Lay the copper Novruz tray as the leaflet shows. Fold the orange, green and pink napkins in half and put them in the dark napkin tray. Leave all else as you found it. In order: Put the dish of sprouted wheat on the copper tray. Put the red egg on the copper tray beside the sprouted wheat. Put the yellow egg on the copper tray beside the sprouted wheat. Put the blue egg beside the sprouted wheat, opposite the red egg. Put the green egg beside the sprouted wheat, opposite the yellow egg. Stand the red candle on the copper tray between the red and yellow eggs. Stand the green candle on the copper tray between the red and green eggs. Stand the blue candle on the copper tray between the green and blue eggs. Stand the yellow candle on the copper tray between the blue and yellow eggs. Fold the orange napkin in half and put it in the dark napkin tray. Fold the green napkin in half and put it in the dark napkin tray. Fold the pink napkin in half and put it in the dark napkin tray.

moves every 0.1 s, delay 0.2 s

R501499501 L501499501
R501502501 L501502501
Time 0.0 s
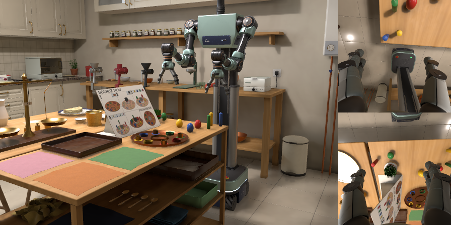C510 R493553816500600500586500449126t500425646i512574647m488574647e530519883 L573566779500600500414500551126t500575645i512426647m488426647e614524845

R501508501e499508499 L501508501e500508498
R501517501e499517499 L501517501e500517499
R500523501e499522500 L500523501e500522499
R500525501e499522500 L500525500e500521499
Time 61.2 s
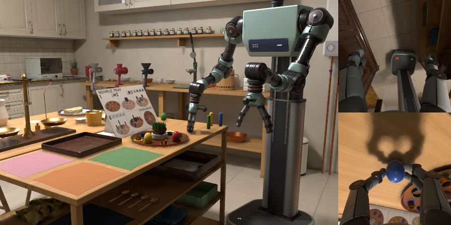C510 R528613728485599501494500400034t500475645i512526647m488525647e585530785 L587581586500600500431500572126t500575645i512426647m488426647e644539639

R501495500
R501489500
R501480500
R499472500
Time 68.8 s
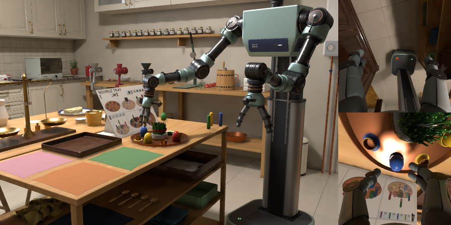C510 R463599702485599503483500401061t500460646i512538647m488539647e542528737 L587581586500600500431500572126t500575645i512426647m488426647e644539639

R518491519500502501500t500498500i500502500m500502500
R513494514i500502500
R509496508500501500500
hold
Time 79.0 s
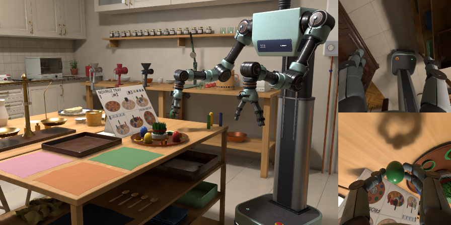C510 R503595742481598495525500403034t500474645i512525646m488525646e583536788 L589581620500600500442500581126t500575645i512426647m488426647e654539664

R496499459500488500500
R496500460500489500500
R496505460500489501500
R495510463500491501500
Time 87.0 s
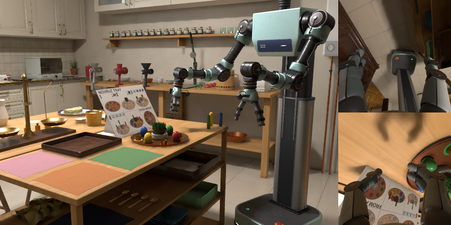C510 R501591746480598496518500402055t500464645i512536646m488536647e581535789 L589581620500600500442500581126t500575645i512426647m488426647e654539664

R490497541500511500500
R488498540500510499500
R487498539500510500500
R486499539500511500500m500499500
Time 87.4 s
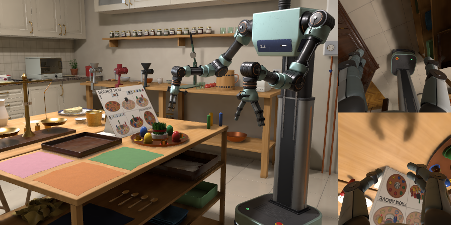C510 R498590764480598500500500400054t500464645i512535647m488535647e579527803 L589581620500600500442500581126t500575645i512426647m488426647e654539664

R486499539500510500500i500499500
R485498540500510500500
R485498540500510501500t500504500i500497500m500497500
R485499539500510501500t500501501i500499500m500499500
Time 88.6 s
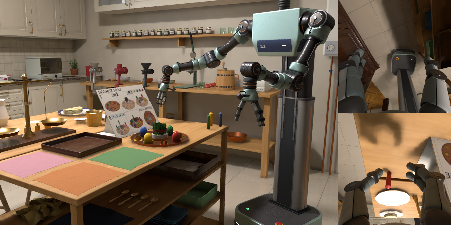C510 R482590804482598506465499406052t500465645i512534647m488533647e570514811 L589581620500600500442500581126t500575645i512426647m488426647e654539664

hold
hold
R502498499
hold
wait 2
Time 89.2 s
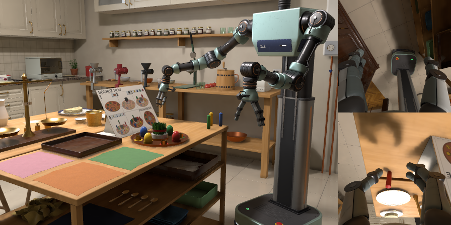C510 R482590804481598507465500406052t500465645i512534647m488533647e570514811 L589581620500600500442500581126t500575645i512426647m488426647e654539664

hold
R501498499 L501501500
Re499503501 L501504500e499504499
Re499504503 L502506500e499507499
R502498500e499505504 L502507500e499509499
Re499505505 L501509500e499510499
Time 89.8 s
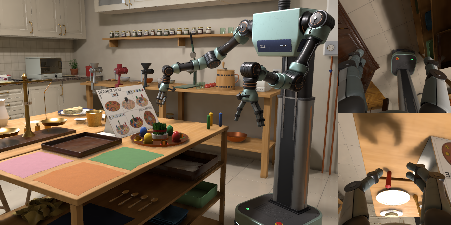C510 R482590804481598507465500406052t500465645i512534647m488533647e570515811 L589582620500600500442500581126t500575645i512426647m488426647e654539664

Re499506506 L501512500e499512499
Re499507506 L501513500e499514499
Re499508507 L501515499e499516499
R501497500e498508508 L502516499e499518499
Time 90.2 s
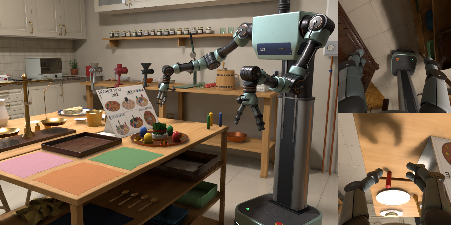C510 R482590804481598507465500406052t500465645i512534647m488533647e570517814 L589586620500600500442500581126t500575645i512426647m488426647e654544664

Re498508508 L502518500e499519499
Re498508508 L501519500e499519500
Re498508508 L501520500e499520500
Re498508507 L501520500e499521500
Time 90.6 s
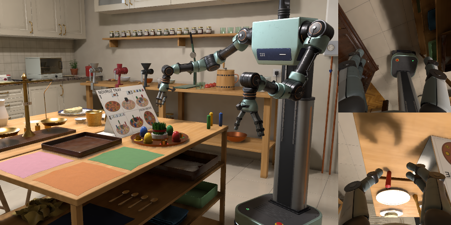C510 R482590804481598507465500406052t500465645i512534647m488533647e570520817 L589594620500600500442500581126t500575645i512426647m488426647e654552664

Re498508507 L502521500e500521500
Re498507507 L502521500e500520500
Re498507506 L501523500e500521499
Re498507506 L501522500e499521499
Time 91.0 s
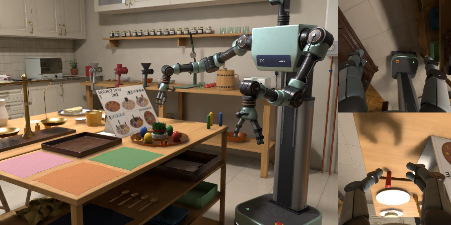C510 R482590804481598507465500406052t500465645i512534647m488533647e569523821 L589603620500600500442500581126t500575645i512426647m488426647e654561664

Re498506506 L501521499e499520499
Re498506505 L501521499e500521499
Re498506505 L501520500e499521500
Re498505505 L501519500e499521500
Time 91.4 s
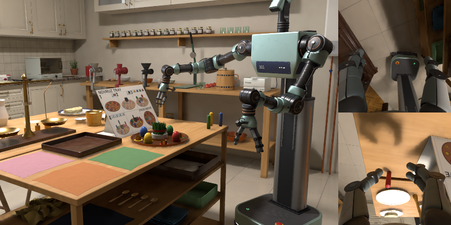C510 R482590804481598507465500406052t500465645i512534647m488533647e568525825 L589613620500600500442500581126t500575645i512426647m488426647e654570664

R502499500e498505504 L502518500e499521500
Re498504504 L502517500e499520500
Re498503503 L501515500e499518500
Re499503502 L501513500e498515499
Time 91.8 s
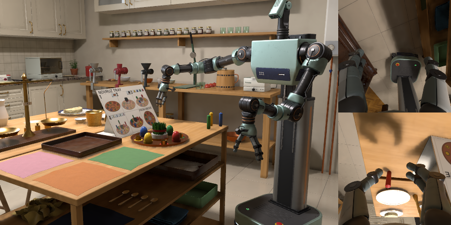C510 R482590804481598507465500406052t500465645i512534647m488533647e568527827 L589622620500600500442500581126t500575645i512426647m488426647e654579664

Re499503501 L501511500e499512499
Re499502501 L501510500e499510499
L501508500e499508500
L501506500e499506499
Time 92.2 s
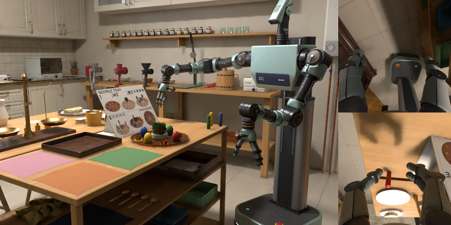C510 R482590804481598507465500406052t500465645i512534647m488533647e567527828 L589628620500600500442500581126t500575645i512426647m488426647e654586664

R502499501 L501503499e499503499
hold
L501500500
R503499500
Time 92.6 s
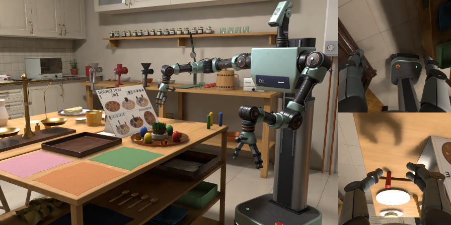C510 R482590804481598507465500406052t500465645i512534647m488533647e567527829 L589631620500600500442500581126t500575645i512426647m488426647e654589664

hold
hold
R500498502
R496498505
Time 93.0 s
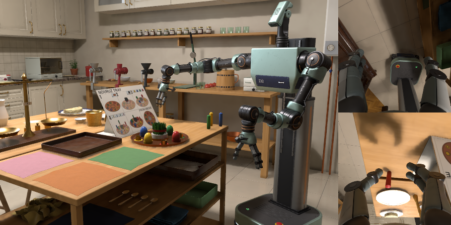C510 R482590804481598507465500406052t500465645i512534647m488533647e567526829 L589631620500600500442500581126t500575645i512426647m488426647e654589664

R491498510
R487497513
R483497516
R481497518501500501500
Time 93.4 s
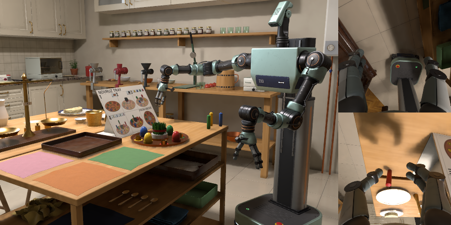C510 R479590806482598507465500406052t500465645i512534647m488533647e566533827 L589631620500600500442500581126t500575645i512426647m488426647e654589664

R479497519
R479497519
R483502515
R487507511
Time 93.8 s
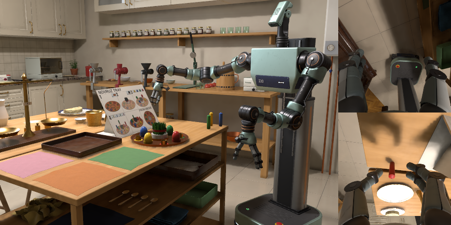C510 R470589814481598507465500406052t500465645i512534647m488533647e560542817 L589631620500600500442500581126t500575645i512426647m488426647e654589664

R492508507
R496506503
R500502501
hold
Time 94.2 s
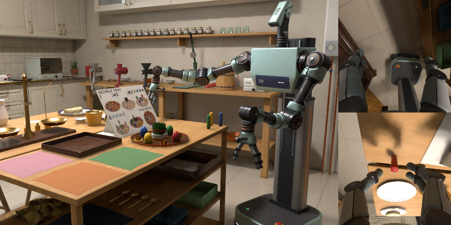C510 R464591819481598507465500406052t500465645i512534647m488533647e554543808 L589631620500600500442500581126t500575645i512426647m488426647e654589664

hold
hold
hold
hold
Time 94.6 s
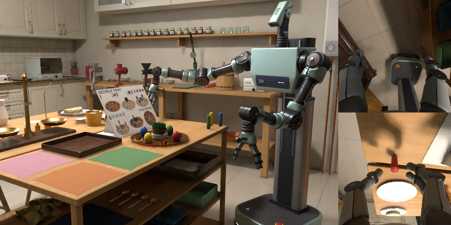C510 R463592819481598507465500406052t500465645i512534647m488533647e554543807 L589631620500600500442500581126t500575645i512426647m488426647e654589664

R501501500t500501500
R500504501t500501500m500499500
R499510501t500504500i500497500m500497500
R498514501t500503500
R498516501t500503500
R497516502t500502500i500497500m500497500
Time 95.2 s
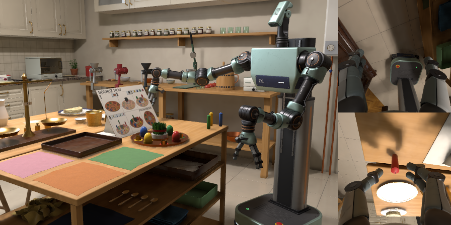C510 R463595820481598507465500406050t500466645i512533647m488533647e553544806 L589631620500600500442500581126t500575645i512426647m488426647e654589664

R497516502500500501500t500503499m500497499
R498515502t500502500i500498500m500498500
R499511502t500503500i500498500m500497500
R500506500t500499500i500499500m500500501
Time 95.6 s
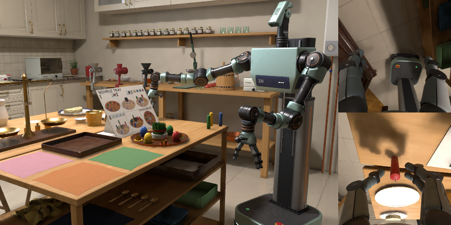C510 R461603820481598507465500406043t500470645i512530647m488529647e551544801 L589631620500600500442500581126t500575645i512426647m488426647e654589664

Rt500499500m500501500
Rm500501500
hold
hold
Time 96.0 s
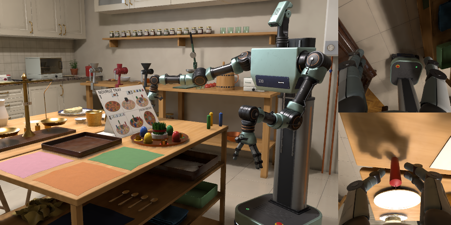C510 R460606821480598507465500406041t500470645i512529647m488529647e549542799 L589631620500600500442500581126t500575645i512426647m488426647e654589664

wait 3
R503498501
hold
R502498500
hold
Rt500503501i500496500m500495500
